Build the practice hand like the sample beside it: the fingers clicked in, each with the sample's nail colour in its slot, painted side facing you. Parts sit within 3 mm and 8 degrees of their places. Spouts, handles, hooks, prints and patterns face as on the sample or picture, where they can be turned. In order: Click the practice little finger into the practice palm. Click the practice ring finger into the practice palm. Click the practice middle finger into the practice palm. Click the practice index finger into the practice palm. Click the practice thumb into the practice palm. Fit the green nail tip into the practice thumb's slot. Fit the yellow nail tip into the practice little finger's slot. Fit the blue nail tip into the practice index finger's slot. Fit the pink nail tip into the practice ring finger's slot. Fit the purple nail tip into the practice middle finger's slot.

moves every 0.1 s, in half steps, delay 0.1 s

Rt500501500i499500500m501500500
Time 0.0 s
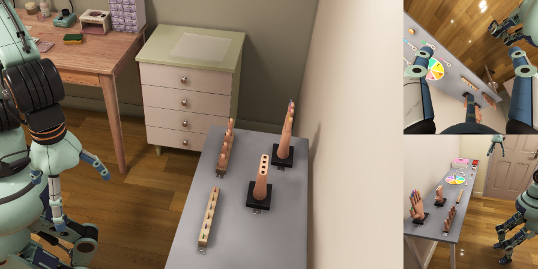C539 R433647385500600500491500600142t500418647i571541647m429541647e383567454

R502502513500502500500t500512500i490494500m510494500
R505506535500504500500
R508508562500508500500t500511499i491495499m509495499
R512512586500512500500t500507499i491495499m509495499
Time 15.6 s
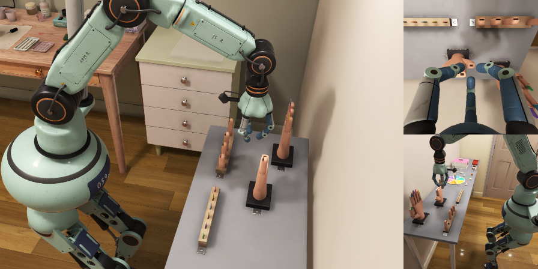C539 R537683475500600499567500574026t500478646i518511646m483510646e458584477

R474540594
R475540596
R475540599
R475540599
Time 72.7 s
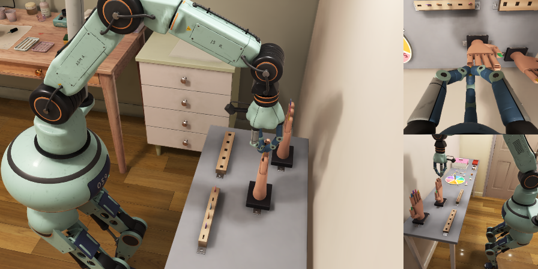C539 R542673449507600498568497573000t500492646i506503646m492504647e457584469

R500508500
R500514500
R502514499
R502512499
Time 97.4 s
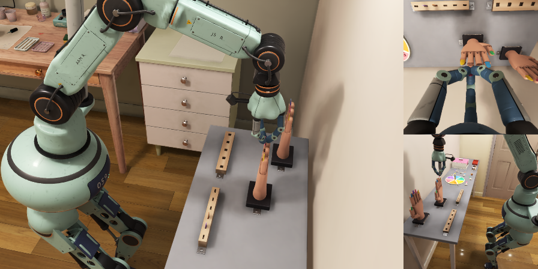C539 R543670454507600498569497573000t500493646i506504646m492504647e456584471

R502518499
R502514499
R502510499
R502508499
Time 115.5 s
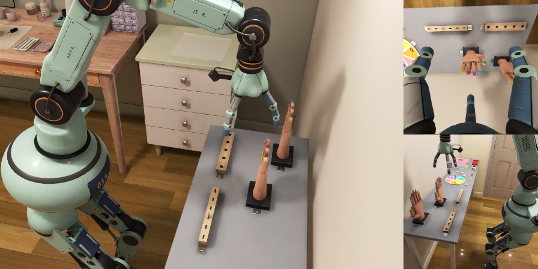C539 R530656459501600500569500572142t500418647i572541647m429541647e445576474

hold
hold
hold
hold
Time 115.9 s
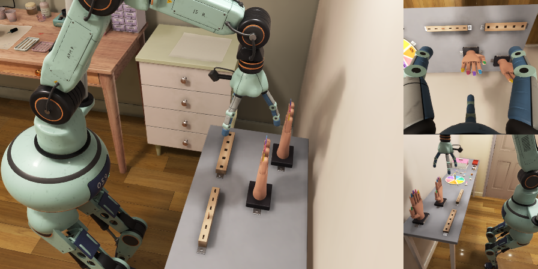C539 R530656459501600500569500572142t500418646i572541647m429541647e445576474

hold
hold
hold
hold
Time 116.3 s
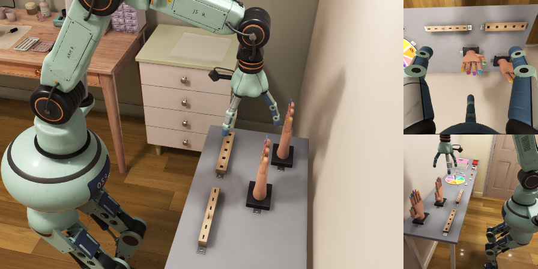C539 R530656459501600500569500572142t500418646i572541647m429541647e445576474

done
